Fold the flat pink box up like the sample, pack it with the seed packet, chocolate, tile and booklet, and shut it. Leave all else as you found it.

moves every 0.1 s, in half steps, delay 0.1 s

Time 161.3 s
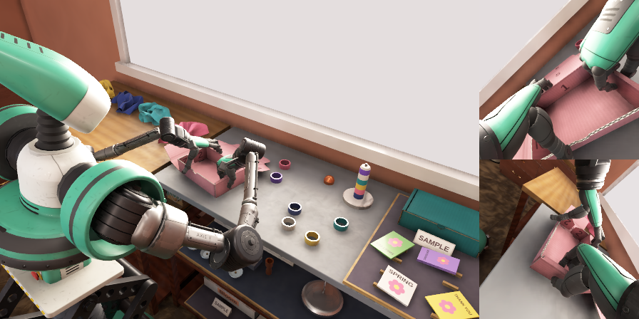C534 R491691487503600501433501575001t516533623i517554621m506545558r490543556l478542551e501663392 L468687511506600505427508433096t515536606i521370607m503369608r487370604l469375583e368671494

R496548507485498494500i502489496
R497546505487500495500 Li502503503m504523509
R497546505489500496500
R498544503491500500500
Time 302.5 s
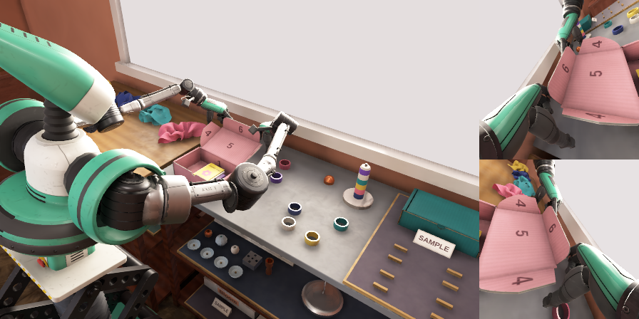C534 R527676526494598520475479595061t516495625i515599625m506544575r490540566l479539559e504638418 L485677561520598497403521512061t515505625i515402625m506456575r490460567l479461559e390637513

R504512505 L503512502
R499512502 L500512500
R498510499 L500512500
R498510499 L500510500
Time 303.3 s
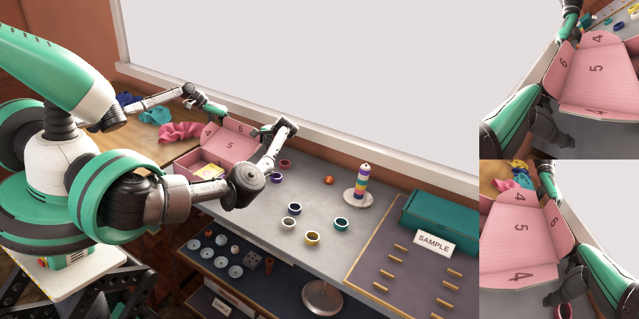C534 R527680526495598520475479595061t516495625i515599625m506544575r490540566l479539559e503639419 L486681561520598498403520512061t515505625i515402625m506456575r490460567l479461559e392638512

hold
hold
R487492486e516498477 L489492487
R476486473e527504453 L475484474
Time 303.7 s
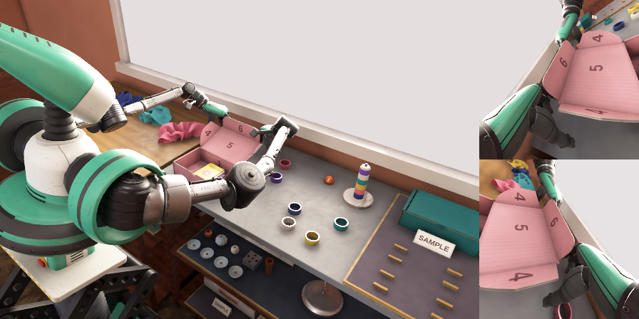C534 R526679526495598520475479595061t516495625i515599625m506544575r490540566l479539559e504639418 L485681561520598498403520512061t515505625i515402625m506456575r490460567l479461559e390639513

R470482464 L466480467
R470482464 L469478466
R474476469i500499500 L473474471500500500500
R478470474 L478470474
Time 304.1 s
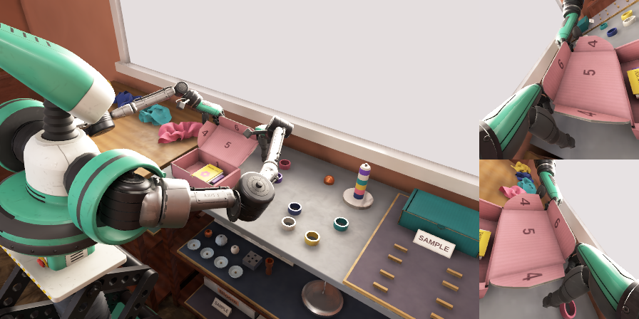C534 R521675519495598520475479595061t516495625i515598625m506544575r490540566l479539559e509640407 L479676554520598498403520512061t515505625i515402625m506456575r490460567l479461559e377644516

R479462476500498500500 L477462475
R478456474502496501500 L477456475499502497500
R474456469503494502500 L473454471500506496500
R471458465503494502500 L470456467499508495500e460494509
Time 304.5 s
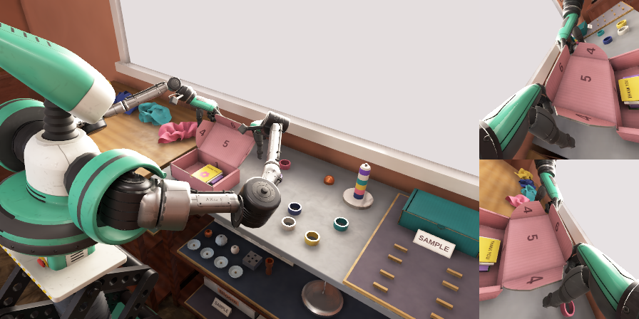C534 R516667513494598521473478594061t516495625i515598625m506544575r490540566l479539559e511639400 L475668549522598498403522513061t515505625i515402625m506456575r490460567l479461559e369645518

R468460463503494502500 L468460463499506495500
R465464461505492503500 L465464461499506495500
R462470458505492503500e510492455 L462468458499508495500
R462474458503492502500i500501500 L463472456498508496500
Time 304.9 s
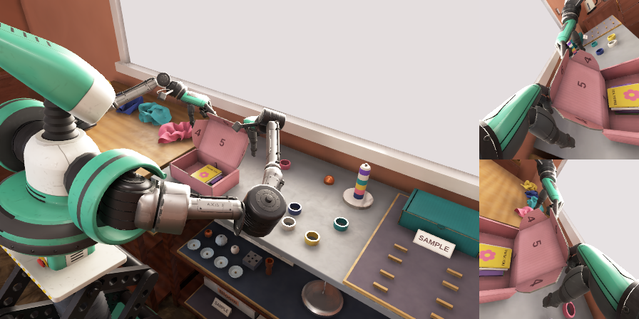C534 R509660506492597524469474592061t516495625i515598625m506544575r490540566l479539559e514637391 L468661541526597496405526518061t515505625i515402625m506456575r490460567l479461559e359645519

R462480458503494502500i501501500 L465480457498508496500
R466488460503494502500 L467488461498506496500
R472494468505492503500 L472494468500506496500
R479496476503492502500i500499500 L479496476499508497500i500500501
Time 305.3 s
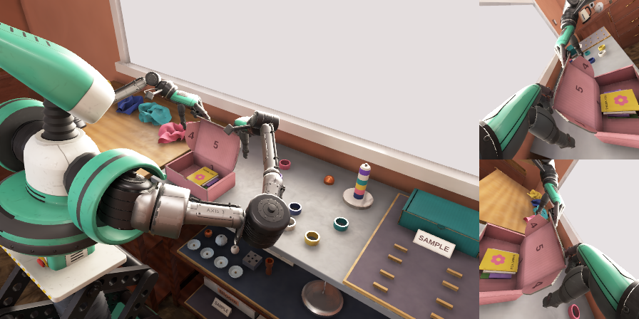C534 R502657498490596527465471589061t516495625i515599625m506544575r490540566l479539559e514637383 L461658532528596494407529522061t515505625i515402625m506456575r490460567l479461559e351646518

L489498487
R498498496 L496498495498502499500
L500500500
hold
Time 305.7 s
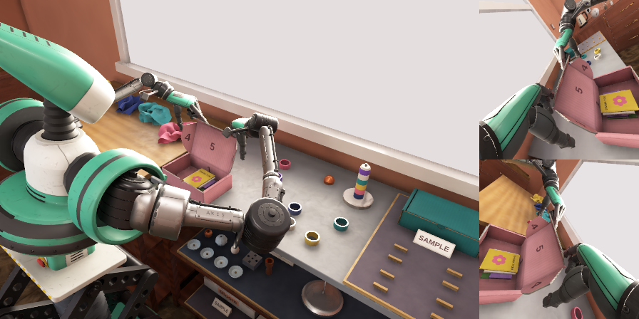C534 R500657496489596527463471588061t516495625i515598625m506544575r490540566l479539559e514637381 L460658531529595493408530524061t515505625i515401626m506456575r490460567l479461559e349646518

Li501500500
Li501500499
R498502499 Li501501499
R497506501
R499508502
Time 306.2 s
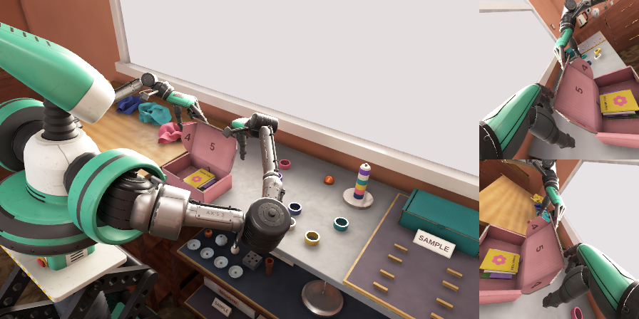C534 R500657496489596527463471588061t516495625i515598625m506544575r490540566l479539559e514637381 L460658531529595493408530524061t515505625i515402625m506456575r490460567l479461559e349646518

R499508502500502500500
R499506502 L486492520
L461480556
L431476573t500495500i499509501
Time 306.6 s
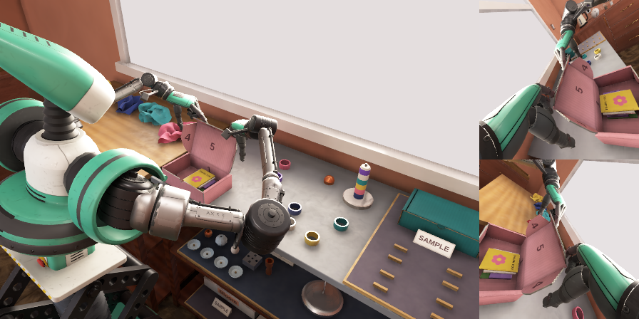C534 R500658497489596528464470589061t516495625i515599625m506544575r490540566l479539559e514638382 L458657533529595493408530524061t515505625i516402625m506456575r490460567l479461559e348645518

L404484558503502499500t500490500i499514501
R498500499 L394500516504504500500t500489500i500514501e408484484
L396514468506504501500t500490500i500504500
Ri501499501 L406528430505506503500t500497500i500503500
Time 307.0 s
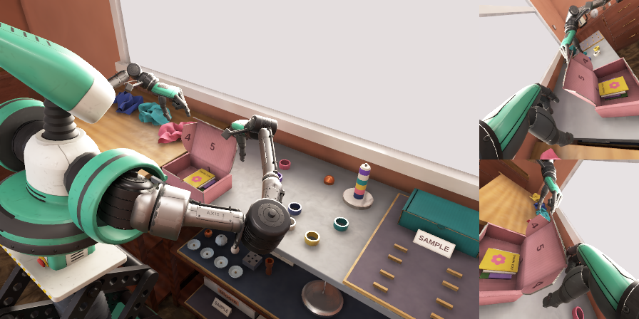C534 R500659497489596527464470589061t516495625i515599625m506544575r490540566l479539559e514638382 L439655542529595494408530525044t515495625i515416626m506456575r490460567l479461559e331642515

L420538410507508504500t500497500i500502500
L439546401511510504500t500498500
L462554393514512503500
L481558388514514503500t500497500
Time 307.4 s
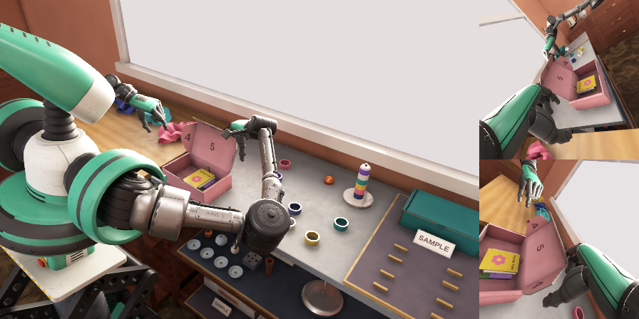C534 R500658497489595528464470589062t516495625i515600625m506544575r490540566l479539559e514638382 L424663524527596500409526532039t515491625i515418626m506456575r490460567l479461559e310632505

L494560386514516503500t500500499i500502500m500500499r500500499
Ri501497501 L512556390519516504500t500495499i500507499m500500498r500500498l500500499
L537550395520518505500t500501500i500500499m500500499r500500499l500501500e535566515
L563540402523520504500t500499500i500498500m500500501
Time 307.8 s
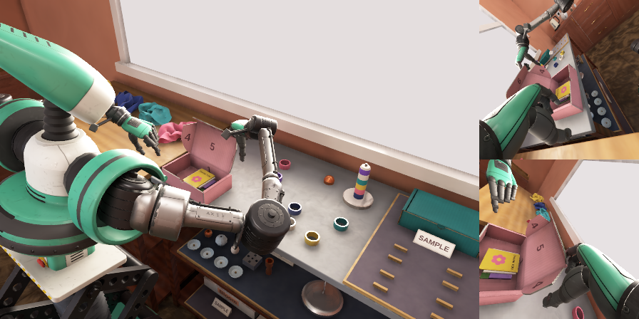C534 R500658497489595528464470589062t516495625i515600625m506544575r490540566l479539559e514638382 L424675502525596509413519545034t515488624i515422625m506456573r490460565l479461559e310634505

Ri501497500 L579534409525522505500m500500501r500500501l500500501
Ri501497500 L582532420523520504500
L576530435521516503500
L565528450518514501500
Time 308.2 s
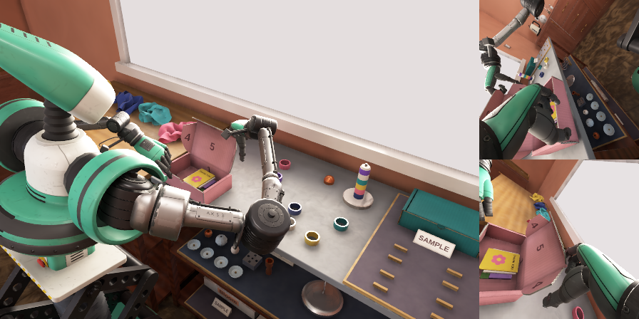C534 R500659497489596527464471589060t516495625i515597625m506544575r490540566l479539559e514638382 L439683484524595520420508560035t515488624i515418626m506456574r490460566l479461560e333657509

Ri500499500 L557528461515512502500
L543522476511510501500
L527512497
Ri500500501 L515502511
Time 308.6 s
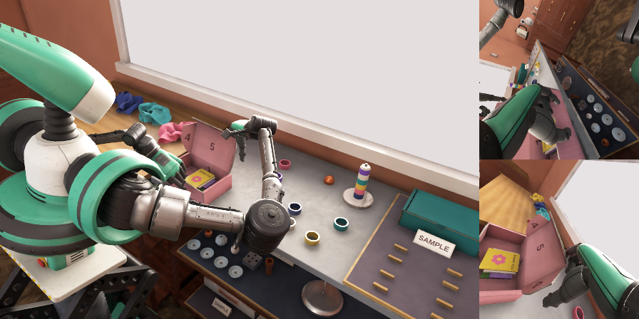C534 R500659497489596527464471589060t516495625i515597625m506544575r490540566l479539559e514638382 L450688478525593528425500566035t515488624i515418626m506456574r490460566l479461560e345663508

Ri500501500 L509500512
L511498513
R502496501 L515498518
R502494504500498500500 L519500523501498498500
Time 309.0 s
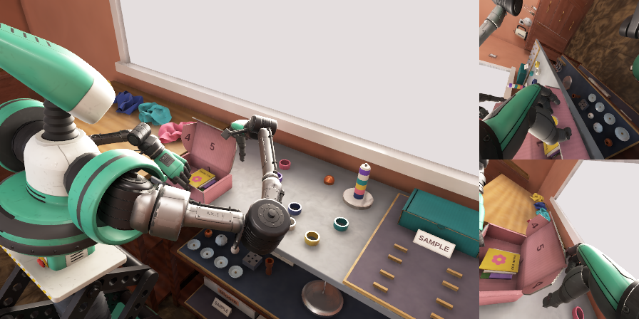C534 R500658497489596527464470589061t516495625i515598625m506544575r490540566l479539559e514638382 L453688480525593528425500567035t516488624i515418626m506456574r490460566l479461560e347663508

R501494505 L521500524t499501500
R500496504500498500500 L525500526500498500500
R502496504500498500500 L527498529500498500500
R504498505500496500500 L531498531t498500500
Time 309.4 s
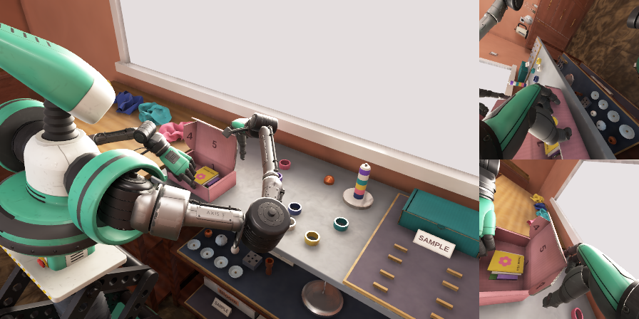C534 R500657498489596527463470588061t516495625i515599625m506544575r490540566l479539559e514638383 L457688485525593528425500566036t516488624i515419626m506456574r490460566l479461560e351663509

R506500506 L531498531500498500500
R505502507502494501500 L527500529500496500500i499499499
R508502507504492500500 L523500525
R506502506i500499501 L514500515
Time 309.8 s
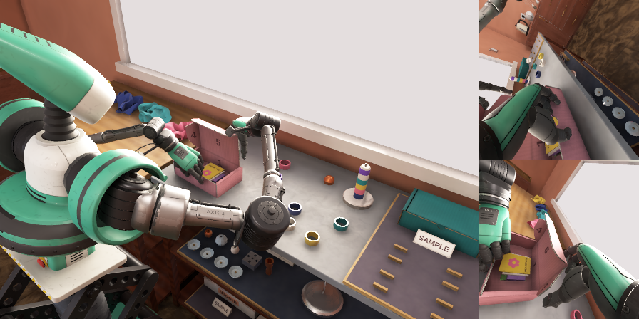C534 R501657499487595528461469587061t516495625i515598625m506544575r490540566l479539559e514639385 L463688491524593529423500564036t515488624i515418625m506456574r490460566l479461560e355662510

R503502502502496501500 L508498507
R500500500500498500500 L502498501
hold
Ri501498500 Lt501500500
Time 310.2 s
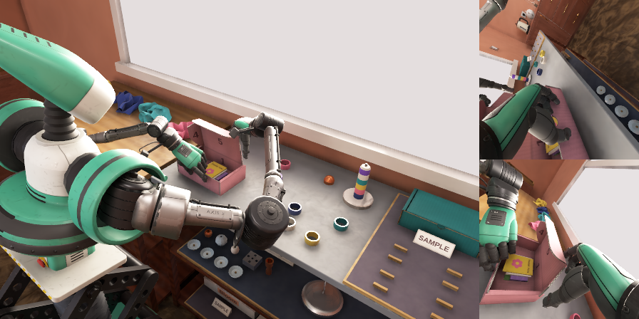C534 R502658500486595528459468585061t516495625i515599626m506544575r490540566l479539559e514639386 L464688493524593529423500564036t514488624i515418625m506456574r490460566l479461560e356662510

L496498495i500500501
L490496490
L468484504494496499500
Ri500501500 L435464537486492497500
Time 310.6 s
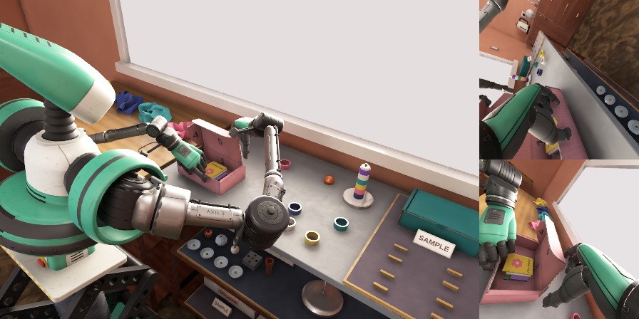C534 R502658500486595528459469585060t516495625i515597626m506544575r490540566l479539559e514639386 L463687491524593528423500564036t515488624i515418626m506456574r490460566l479461560e353662510

L408454567477488496500
L401454584472486496500
L404458591470484497500t500506500i500494500
L410458594470484497500t500512500i500488500
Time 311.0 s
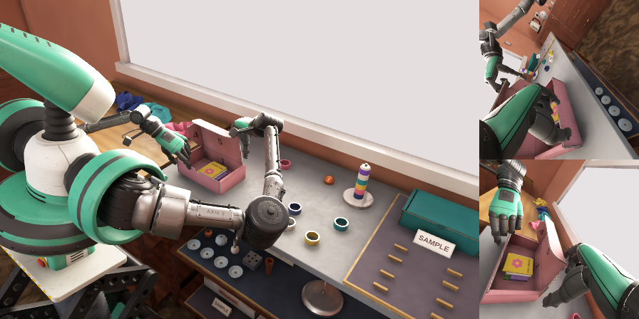C534 R502658500486595528459469585061t516495625i515598626m506544575r490540566l479539559e514639386 L445679505525596515418513556036t515488624i515418626m506456574r490460566l479461560e331653510

L419450597471484498500t500515500i500485500
L437438602476486498500t500511500
L451428606480490498500
Ri500501500 L461422604482492499500t500502500
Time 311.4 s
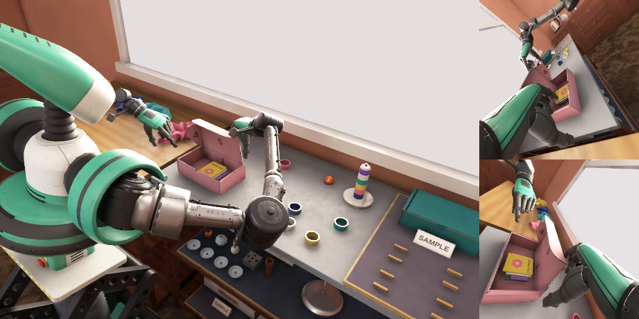C534 R502658499486595528459468585061t516495625i515598626m506544575r490540566l479539559e514639386 L430668525527596500413524543059t515504624i515402626m506456574r490460566l479461560e322645510

L472436581487494499500e518482517
L486466540494496499500e510488510
hold
hold
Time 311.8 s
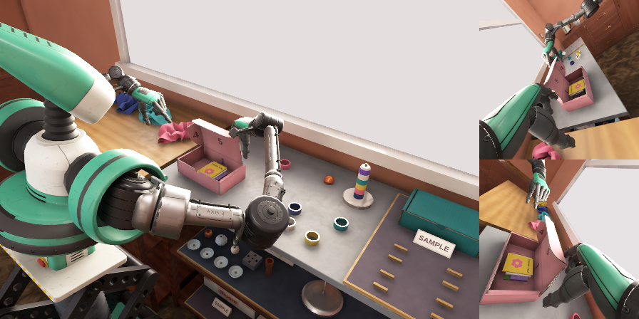C534 R502658500486595528459469585061t516495625i515599625m506544575r490540566l479539559e514639386 L426657538528596493412528537061t515505624i515402626m506456574r490460566l479461560e325643512

Ri500499500
L519490511497498501500
Ri500499499 L553470528496498500500
L584456539494498499500
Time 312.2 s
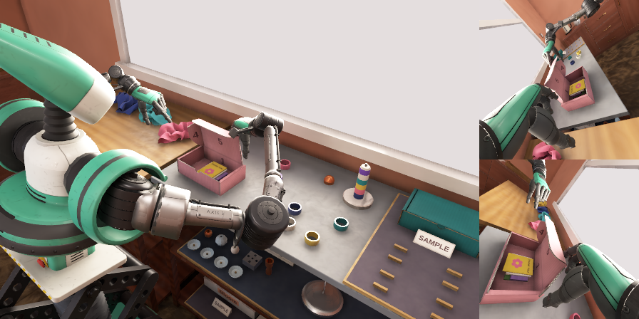C534 R502658499487595528459469585061t516495625i515598625m506544575r490540566l479539559e514639386 L428656539528596493411528536061t515505624i515402626m506456574r490460566l479461560e331644514

L599458536494496499500
L604472523496496500500
L608490504
Ri500500501 L598510485
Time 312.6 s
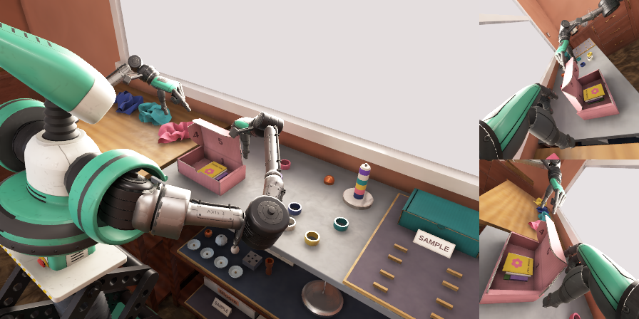C534 R502658500487595528459469585061t516495625i515598624m506544575r490540566l479539559e514639386 L449649546528595489411530534061t515505624i515402626m506456574r490460566l479461560e354643520

L578528469
L549538459502498501500
L522542453502498504500
Rt499504499i500494500 L506532462t500495500i500504500
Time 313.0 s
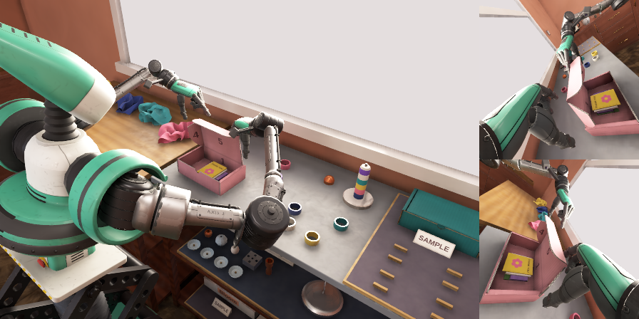C534 R502658500486595528459469585061t516495625i515599625m506544575r490540566l479539559e514639386 L463655539527596490410528534061t515505624i515402626m506456574r490460566l479461560e360646518

R499498502500498500500t499504500 L501516478500500500500
R500498504498496499500 L500504491499500497500t500495500
R499498506498494499500 L501500494t500497500i500503500e493498500
R499498506498494499500t500506501i500494501m500500499r500500499 L500500496498502496500t500497500i500501500
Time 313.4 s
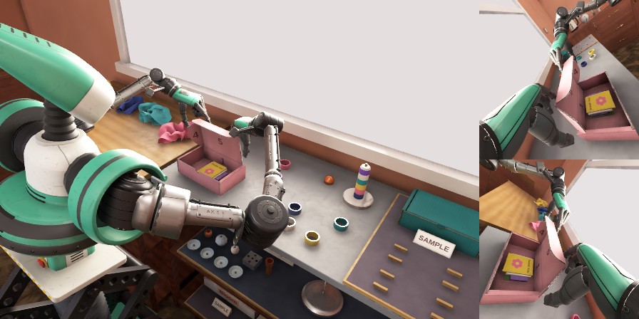C534 R502657500486595528457469585055t515499625i515593625m506544575r490540566l479539559e514639387 L463658535527596491410528533053t515499624i515406626m506456574r490460566l479461560e358647518

R499496506500494500500t501512501i501488501m500500497r500500497l500500498 L500500496t500492501i500507501m500500498r500500498l500500498
R497496505502498501500t501513501i501487501 L503500495498498496500t500496500i500502500m500501500r499500500l501500500
R495498504503504502500t500515500i501486500m500500497r500500497l501500497 L506500494499494495500t500496500m500500501r500500501l501500500
R495500501505508503500t500513499i501487499m500500497r500500497l501501497 L506500494499492495500i500500499m500500501r500500501l500500501
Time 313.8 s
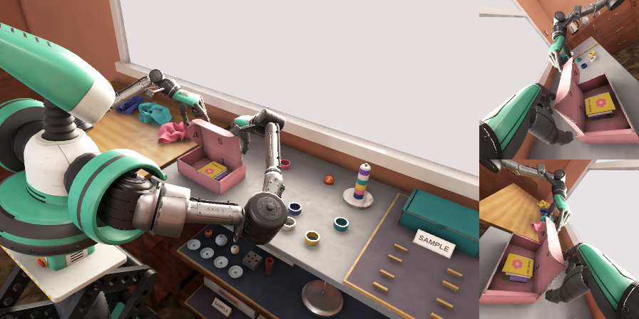C534 R502657502485595528455469584038t515510626i515582626m506544572r490540563l479539557e513639389 L464658534529595489411531533045t515494625i515411626m506457574r490460565l479461559e357648518

R495500501505510503500t501515497i501487498m500500497 L504498493499490495500i500501499
R495498504506512501500t501516496i501486497m500500497r500500497l500500498e502496485 L503498495498488492500t500497500i500507500
R493500505508514502500t501512497i501491498m500500497r500501497l500500498 L505500496498486492500t500497500i500510500
R493500505510516503500t500502500i500498500m500500497l500500498 L506500497498486492500t500497500i500505500
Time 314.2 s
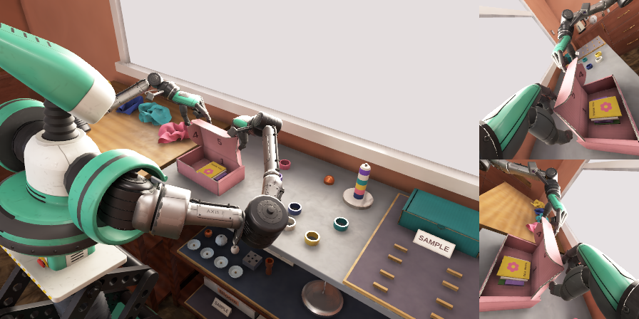C534 R501657503486594532462465585012t515527623i516566624m506544568r490540560l479540554e514639386 L465658533535593490410536525042t515492625i515414626m506457574r490460566l478461560e354650516

R492500507509514505500t500498501i499502501m500500497l500501499 L507500495498486492500t500497500i500504500
R494500506507514504500t500497501i499503501m500500499 L506498494499484490500i500505500
R494502506508514502500t501496501i499505501m500500503r500500502l500500502 L503500495498484492500t500501500i500505500
R494502503508514502500t501495501i499507501m500499507r500499506l501499506 L502500497500486493500i500505500
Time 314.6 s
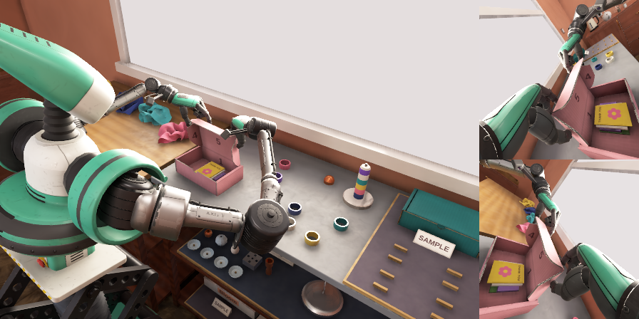C534 R500657504487591539472459587015t514525624i516566625m506544565r490541558l478541553e514640382 L467658532541591494410541515037t514491625i515421626m506457574r490460566l478461560e351652515

R494502503508514502500t501496501i499507501m500499507r500499506l500499505 L505500496500488493500t501497500
R494502503506514501500t502497500m500499504l500499504 L505500496500488493500t502490500i501507499m500500498r500500498l500500498
R494502503506512501500i500502500m500500502r500500502 L504502498500488493500t502483499i501512498m500500497r500500497l501500497
R494502503506510501500t503499500m500501502r500500502 L502500497500490493500t502481498i501513497m500500497r500500497
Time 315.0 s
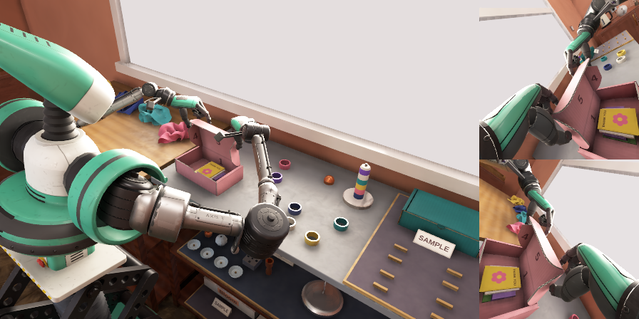C534 R499657505491589545481454587025t512518624i515574626m506542573r490540565l478539559e514640380 L468658531546589497411546507034t514491624i516428625m506456573r490460565l478461559e348654514

Rt504501500 L502500497t502479497i501513497m500500497r500500497l501499497
Rt505502500 Lt501480497i501510498m500500497r500500497
Rt505503500 Lt500496500i499487502m500501503r500500502l500500502
Rt505504500 L503498499500500500500t500497500i498484503m500501505r500500502l500500502
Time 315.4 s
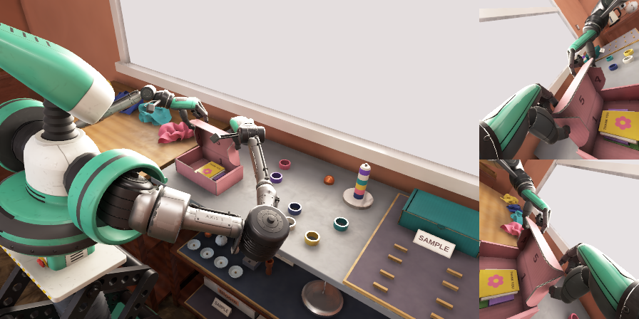C534 R499657505492588547484452586028t513516624i515574626m506543574r490540566l478539559e513640379 L468658531548588498412548504018t515482624i517442622m506455570r490460562l479460556e347654514

Rt505504500 Lt500498501
Rt505505500 L501500498t500495500m500500504r500500502l500500502
Rt506505500 Lt501494500
Lt502493500
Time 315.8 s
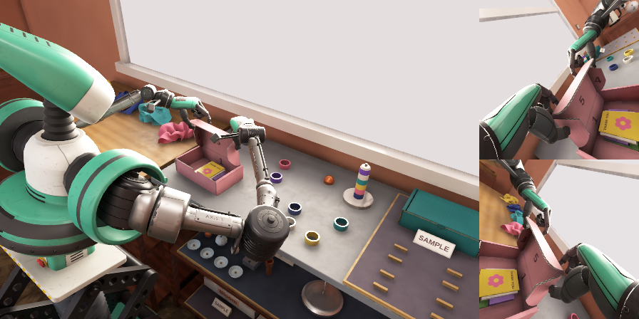C534 R499657505492588547484452586027t514517624i515574626m506543574r490540566l478539559e513640379 L468658531548588498412548504029t514485625i515426625m506457576r490460565l479460559e347654514

Rt506505500 Lt502492500
Lm500500499
Lt502491499
Rt505505500 Lt503491499
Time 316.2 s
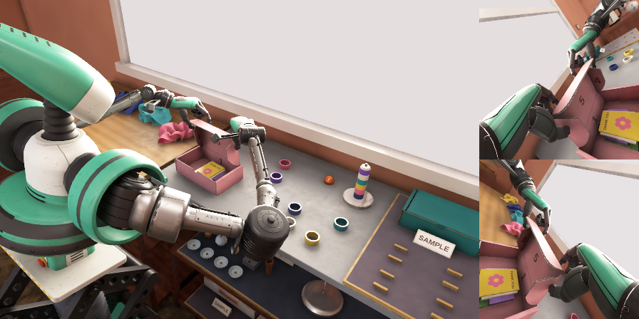C534 R499657505492588547484452586026t515518624i515574626m506543574r490540566l478539559e513640379 L468658531548588498412548504028t514484625i515425625m506456576r490460566l479460559e347654514

hold
Rt505506500 Lt503491498m500500499
Lt503490498
hold
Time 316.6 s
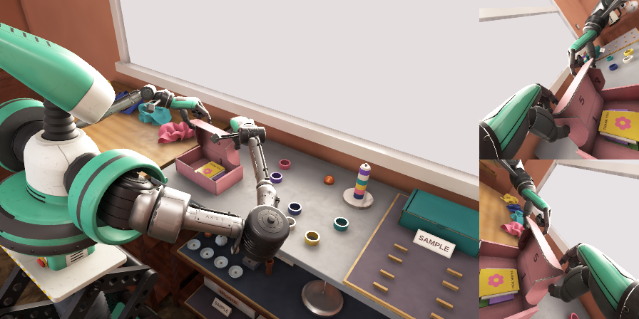C534 R499657505492588547484452586025t515519625i515574626m506543574r490540566l478539559e513640379 L468658531547588498412547504027t514483625i515425625m506456575r490460566l479460559e347654514

Lm499501499
Lt503490499
hold
Lm500501499
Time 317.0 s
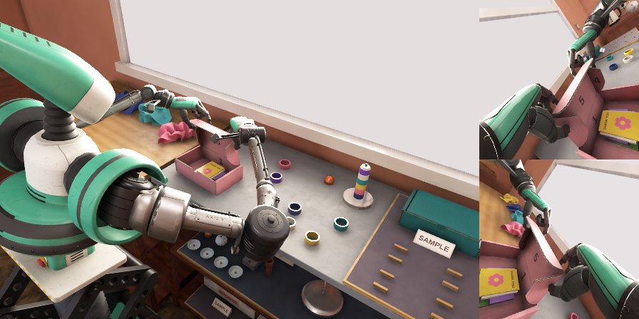C534 R499657505492588547484452586025t515519625i515574626m506543574r490540566l478539559e513640379 L468658531547588498412547504026t515482624i515425625m506456574r490460566l479460559e347654514

Lt503490499
hold
hold
Lt503490498m501501500
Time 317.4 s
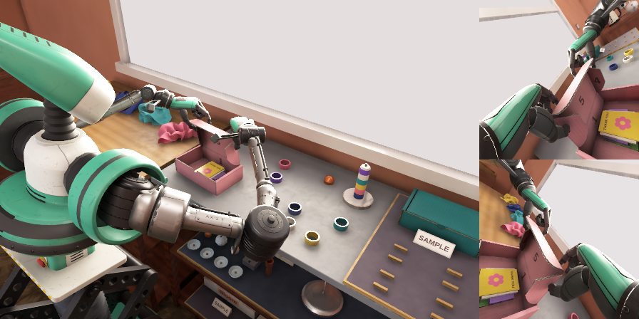C534 R499657505492588547484452586025t516519625i515574626m506543574r490540566l478539559e513640379 L468658531547588498412547504026t515482624i515425625m506456574r490460566l479460559e347654514

hold
R496502500502498501500t504506499i500499500 L500500496499502497500t501494499
R492502493503490502500 L495502493499508495500t500492499i500505499m500500499r500499499l500500499
R487506486507482504500t501504500i500498500 L489504487500514491500t500488499i501509499m500500497r500500497l500500497
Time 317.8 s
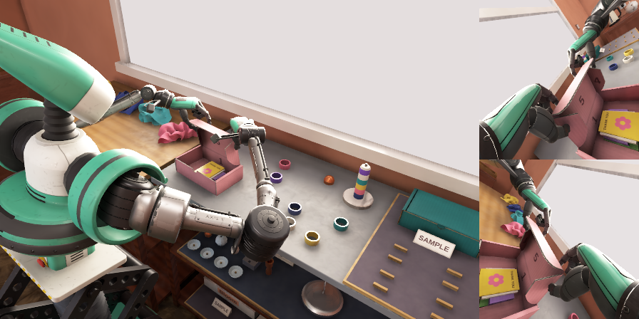C534 R498657505491588548483452586024t515520625i515574626m506543574r490540566l478539559e513641378 L468658531548588498413548504026t515482624i515426625m507457574r490460566l479460559e346654513

R483508481510474503500t500506499i500494499m500500499r500500499l501500499 L482508483500520488500t502483497i502514497m500500497
R481512480510468503500t500510498i501490498m500500497r500500497l501500497 L479512481498526487500t502486498i501508499m500500497r500500497l501499497
R480516479505462503500t501513497i501488497 L479516481497530489500t501498500i499494501m500501500r500500499l501500500
R478518478502460501500t501500501i500503501m500500499r500500499l501500500 L480520479500532493500t501499500i499494502m500501503r500500503l500501503
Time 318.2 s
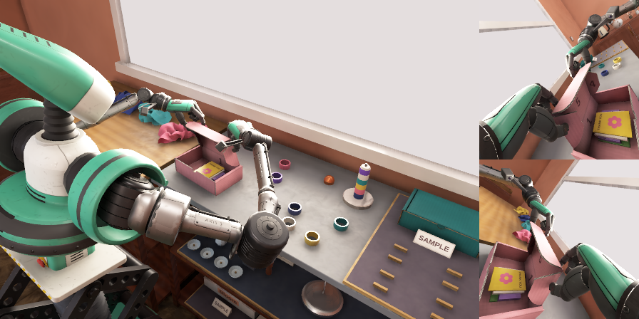C534 R495659501480585549468447578017t513523624i516567624m507543572r490540564l479539557e512644376 L464660527553584489418554517016t514477624i516437623m507456571r490460562l479460556e344658511

R476520477497464498500t502498501i499506502m500500502r500500502l500500502e497510514 L480524479501532498500t502495499i500500501m500501501r500500502l500501502e506508497
R475526479491472495500t503495501i499509502 L479526481501530503500t502489498i501509498m500500497r500499498l500500498e507504500
R477530480490482494500t503496500m500500502l500500502 L480530482501524503500t501488498i501510498m500500497r500500497l501500497e501504498
R480530482491490495500t503496501i500503500l500500501 L482530483501516503500m500500497r500500497l501499497
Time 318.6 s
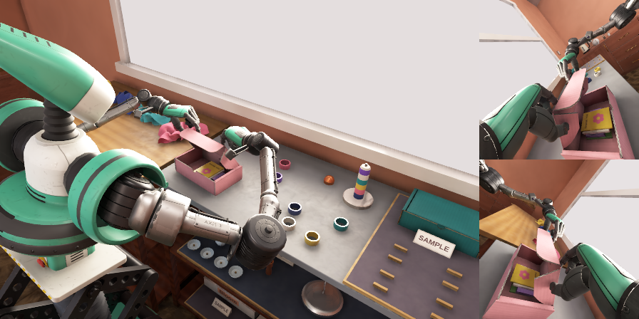C534 R490664496472587541450450571021t514521624i515572626m507543573r490540566l479539559e512646378 L459665523550584478423555534017t515477624i516433625m507457571r490460563l479461557e345659510

R487526483 L485526489t499493499i500505499m500500497r500500497l501499498
R493520489t500499500 L491520492500504500500t499497500i501503500l500500498
R495516493t499501500 L493516496500504500500t498499500i500501500m500500497l500499498
R496514495t499501499 L495514497t498500500i501500500m500499499r499499499l500499499
